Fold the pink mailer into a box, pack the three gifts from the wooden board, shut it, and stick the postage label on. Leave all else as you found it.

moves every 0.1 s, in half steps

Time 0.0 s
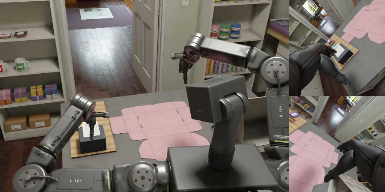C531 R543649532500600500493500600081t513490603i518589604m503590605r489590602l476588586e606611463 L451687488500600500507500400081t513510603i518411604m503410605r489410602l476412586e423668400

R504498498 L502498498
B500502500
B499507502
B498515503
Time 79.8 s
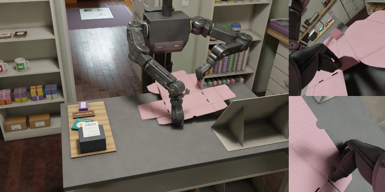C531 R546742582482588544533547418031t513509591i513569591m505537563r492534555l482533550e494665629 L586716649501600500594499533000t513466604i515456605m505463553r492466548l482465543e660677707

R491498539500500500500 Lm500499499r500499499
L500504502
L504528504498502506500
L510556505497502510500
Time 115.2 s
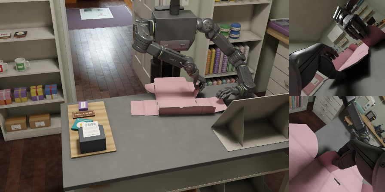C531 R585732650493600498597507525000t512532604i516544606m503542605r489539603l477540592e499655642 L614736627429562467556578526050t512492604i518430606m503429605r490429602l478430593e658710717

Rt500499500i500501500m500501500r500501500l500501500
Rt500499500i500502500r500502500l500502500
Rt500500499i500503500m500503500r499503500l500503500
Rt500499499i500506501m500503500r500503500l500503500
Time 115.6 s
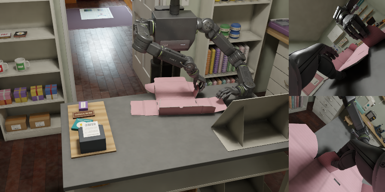C531 R585732650493600498597507525003t513528604i516543606m503543605r489541603l477542592e499655642 L614736627429562467556578526050t512492604i518430606m503429605r490429602l478430593e658710717

Rt500496499i500505498m500508500r500507500l499506500
Rt500489500i500518498m500513500r500518501l499516500 Lt501499500
Rt500484500i501519499m500518501r499519501l500520500 Lt501499500
Rt500482501i501521500m500519501r500518499l501519501
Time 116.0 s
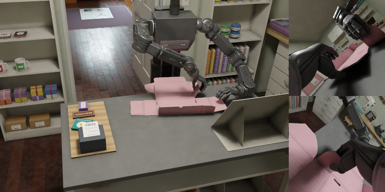C531 R585732650493600498597507525031t513516604i516561605m503559605r488559604l476559592e499655642 L614736627429562467556578526049t513491604i518430606m503429605r490429602l478430593e658710717

Ri501513500m500515500r501511499l500514500
Rt500495500i501507500r501510499l501508500
Rl500506499
hold
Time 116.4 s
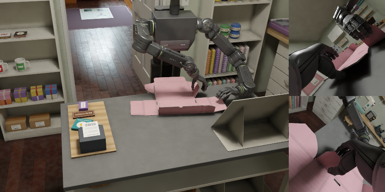C531 R585732650493600498597507525050t513508604i517570605m503571605r489570602l477571592e499655642 L614736627429562467556578526049t513491604i518430606m503429605r490429602l478430593e658710717

hold
Lt499500500
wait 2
R498500496500502500500
R497500464500516498500
R498504430500530496500
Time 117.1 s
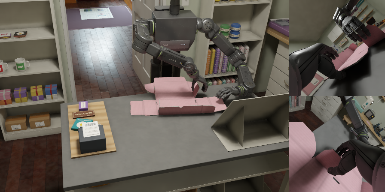C531 R585732647494600499598507520050t513509604i517571605m503571605r489571602l477573592e498656642 L614736627429562467556578526049t513492604i518430606m503429605r490429602l478430593e658710717

R495526416500536494500e492522499 L498498502t500501500
R494548424500536494500e496538500
R496556450500526496500e500552500
R498550474500516498500 Ll499497499
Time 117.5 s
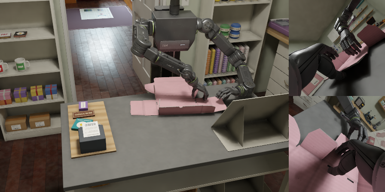C531 R584740635496600500600504501050t513509604i517571605m503571605r489571602l477573592e497661642 L614736627429562467556578526050t512493604i518430606m503429605r490429602l478430593e658710717

R499538492
R498526500 Lt500499500
R496516502
Rm500501501
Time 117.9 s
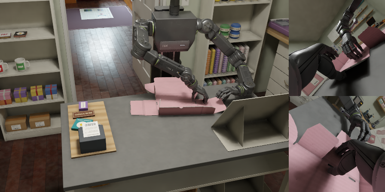C531 R585743634497600500600503500049t513509604i517570605m503570604r489571602l477573592e497665642 L614736628429562467556578526051t512493604i518430606m503429605r490429602l478430593e658711717

R496512502 Lt501498500
hold
Ri500501501
Lt501498500
hold
Rm500501501 L496498500t501497500
L486500497502504496500
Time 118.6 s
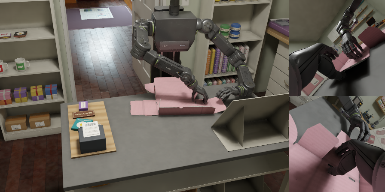C531 R585743634498600500600502500049t513508604i518570605m503570605r489571602l477573592e497665642 L614736627429562467556578526051t512493604i518430606m503429605r490429602l478430593e658711717

L475500492505506490500
Rm500502501 L467500491505504488500
Ri500503500 L465498495505502488500
L468496507
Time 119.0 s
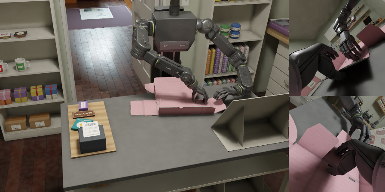C531 R585743634498600500600502500049t513508604i518570605m503570605r489571602l477573592e497665642 L610736626432567470561574527050t512492604i518430606m503429605r490429602l478430593e658710715

Ri500503501m500502502 L473494514502500498500
Rm500502502 L477488516497500508500t502498501
L481482510493500517500
Rm500503501 L482480505490500521500
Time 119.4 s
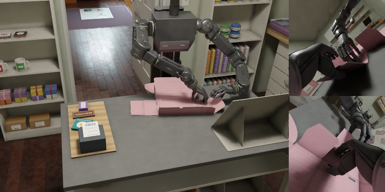C531 R585743634498600500600502500049t513508604i518570606m503570606r489571602l477573592e497665642 L606735628430565470560576526050t512492605i518430606m503429605r490429602l478430593e658711717

Ri500504500 L480478502490500521500
L478480502491500519500e474528504
L474482500495500514500t503494500l499498499e474526502
Ri500504499 L470486498497500510500t503493500l499497499
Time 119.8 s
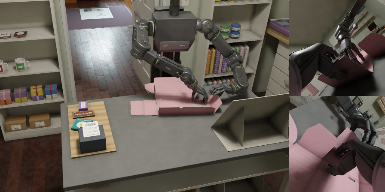C531 R585743634498600500600502500049t513508604i518570606m503570605r489571602l477573592e497665642 L603731629424555467551583522053t511495605i518430606m503429605r490429602l478430593e655715718

Ri500504499 L466488499t504493500
L468492499
Ri500504500 L472496498
Rm499503501 Lt504494500
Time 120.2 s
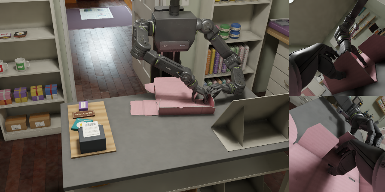C531 R585743634498600500600502500050t513508604i518570605m504570605r489571602l477573592e497665642 L598730628422553466549584521051t512493605i518429606m503429605r490429602l477430593e653717718

Ri500504500 L492498501
L508500501500500498500t504492499
Rm499504501 L526502502502500496500
Rm500504502 L540510501505500490500
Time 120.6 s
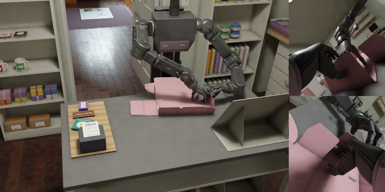C531 R585743634498600500600502500050t513508604i518571605m503571605r489571602l477573592e497665642 L599730628423555466550584521048t514490604i518429606m503429605r490429602l477430593e653716718

L546518500509500483500
L540524501510500477500l500498499
Ri500503501 L528524500510500479500t500499501l500497499
Rm499503502 L516516501507498485500t500501501
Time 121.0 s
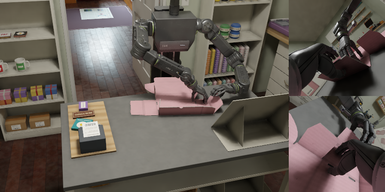C531 R585743634498600500600502500050t513508604i518571605m504571605r489571602l477573592e497665642 L606734628430564470559576525045t515487604i518429606m503429605r490429602l478430593e657712717

Lt498504501
Lt498504500
L500500500500500498500l499497499
Lt499502500
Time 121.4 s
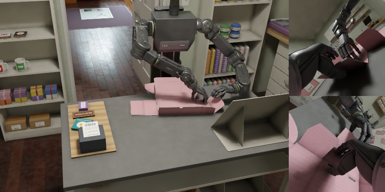C531 R585743634498600500600502500050t513508604i517571606m503571605r489571602l477573592e497665642 L607735629432567470561574527049t514491605i518429606m503429605r490429602l478430593e658712718

Ri501503500 Lt499501500
L500500500
hold
R498504502t500494500i501509499m500510501r500506500l500505499 L512484497t500506500i500494500m500494500r500495500l499492498e512486495
R498488502t500489500i501516498m499517500r500511500l500510497 L531454489502500498500r500494500
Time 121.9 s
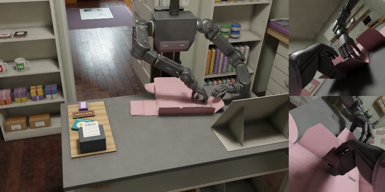C531 R584743634498600500600502500056t513506604i518576605m503572605r489574602l477576591e497665642 L609733628432567470562574527055t513494605i518427606m503427605r490426602l477427592e658711717

R498476502t500484500i501522497m499525499r501513500l500512495 L536428471511494487500
R500468504t500486499i500510499m500526497r501512500l500510495 L522418446526484470500r500498500
R478474504i499503500m501507499 L496422424536476455500
R442486503500502498500m501496500r500506500 L474430408542470446500
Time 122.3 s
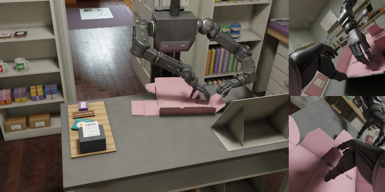C531 R583739634496600500600504500081t513490603i518590604m503596604r490588603l477585587e496662642 L612721618449583477571556543062t513498605i518424606m503424605r490423602l477423591e665700711

R410498501m500492501e422488504 L462442399542468444500
R396504500e407492512 L449460390542466444500
R392506501500502498500e405494516 L443486388541466442500
R392506503e401498522 L437512391541466442500
